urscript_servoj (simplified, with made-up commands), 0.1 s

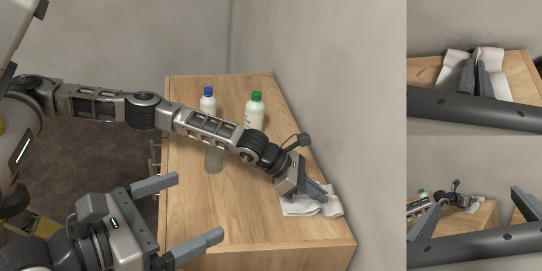R joints 34 43 14 135 -115 72 12, 447 -242 250, 88 47 -7, 47 -88 1, 110. L joints 85 -6 -86 27 -117 34 25, 759 -25 17, 79 -28 -55, -33 -94 0, 5. Torso joints 216. Camera 443 -560 610, 5 80 -60, 100 -7 0
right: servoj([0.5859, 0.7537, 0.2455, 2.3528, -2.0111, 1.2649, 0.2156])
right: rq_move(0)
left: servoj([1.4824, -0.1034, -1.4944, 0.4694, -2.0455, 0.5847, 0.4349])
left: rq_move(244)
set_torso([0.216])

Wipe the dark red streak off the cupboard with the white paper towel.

right: servoj([0.5878, 0.7534, 0.2426, 2.3513, -2.0123, 1.2648, 0.2158])
left: servoj([1.4899, -0.0340, -1.4902, 0.5148, -2.0252, 0.6520, 0.4269])
